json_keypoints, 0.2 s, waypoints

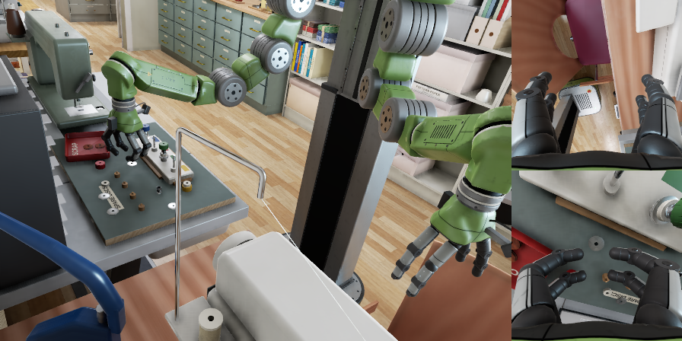R 558 -273 54, 0 0 -100, -39 92 0, 33, tips 18 -24 131, 18 24 130, -18 23 130, -18 -24 130. L 333 526 181, 0 0 -100, 96 -28 0, 126, tips 18 74 147, 18 -74 147, -18 -74 147, -18 74 147. Base. Camera 904 660 625, -58 -63 -52, -78 61 12
{"right": {"points": [558.1, -272.4, 173.6, 568.4, -297.2, 53.8, 548.0, -248.8, 53.5], "thumb": [18.1, -24.2, 130.8], "index": [18.4, 24.3, 130.4], "middle": [-18.4, 23.5, 130.4], "ring": [-18.4, -23.7, 130.3]}, "left": {"points": [332.5, 526.4, 301.1, 402.8, 506.3, 181.1, 262.4, 546.5, 181.0], "thumb": [18.4, 74.0, 146.6], "index": [18.4, -74.1, 146.5], "middle": [-18.4, -74.1, 146.5], "ring": [-18.4, 74.1, 146.5]}, "base": [0.0, 0.0, 0.000]}

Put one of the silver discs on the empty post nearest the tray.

{"right": {"points": [558.7, -272.9, 173.0, 569.0, -297.6, 53.1, 548.6, -249.2, 52.9], "thumb": [18.1, -24.4, 130.1], "index": [18.4, 24.4, 130.3], "middle": [-18.4, 23.2, 130.5], "ring": [-18.4, -23.9, 130.4]}, "left": {"points": [332.4, 526.4, 301.1, 402.7, 506.2, 181.1, 262.3, 546.5, 181.1]}, "base": [0.2, 0.0, 0.000]}
